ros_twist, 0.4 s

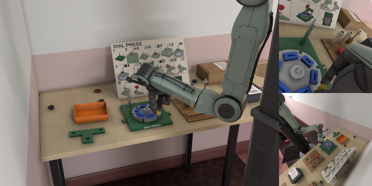R 485 73 852, -1 3 -100, 38 -93 -3, 2, tips 21 41 148, 21 70 150, 8 54 75, -14 52 68. Base. Camera -510 768 1588, 76 -46 -47, -52 -85 -1

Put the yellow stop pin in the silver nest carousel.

twist: {linear: {x: 0.000, y: 0.000, z: -0.026}, angular: {x: 0.00, y: 0.00, z: 0.00}}
gripper: {position: 0.000}
thumb: {thumb_x: 0.000, thumb_y: 0.000, thumb_z: 0.000}
index: {index_x: 0.000, index_y: 0.000, index_z: 0.000}
middle: {middle_x: 0.000, middle_y: 0.000, middle_z: 0.000}
ring: {ring_x: 0.000, ring_y: 0.000, ring_z: 0.000}
cmd_vel: {linear: {x: 0.000, y: 0.000}, angular: {z: 0.000}}
